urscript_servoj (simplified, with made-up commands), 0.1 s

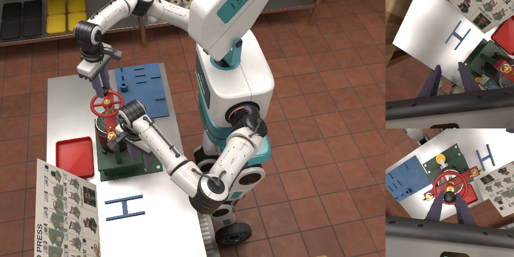R joints 121 9 -93 63 117 -105 -85, 487 -39 388, 0 -1 -100, 61 79 -1, 30. L joints 116 50 -92 110 112 -101 -75, 400 220 305, 0 0 -100, 69 -72 0, 47. Torso joints 388. Base. Camera 388 879 1409, -13 -56 -82, -98 22 1
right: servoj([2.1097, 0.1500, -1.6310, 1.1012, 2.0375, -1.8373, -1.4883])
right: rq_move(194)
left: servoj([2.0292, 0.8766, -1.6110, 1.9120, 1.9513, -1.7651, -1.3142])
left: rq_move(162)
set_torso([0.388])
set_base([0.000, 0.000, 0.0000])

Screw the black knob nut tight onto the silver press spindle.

right: servoj([2.0865, 0.1654, -1.6397, 1.1473, 2.0261, -1.8015, -1.4676])
right: rq_move(211)
left: servoj([2.0293, 0.8775, -1.6105, 1.9120, 1.9522, -1.7655, -1.3146])
set_base([0.000, 0.000, -0.0001])
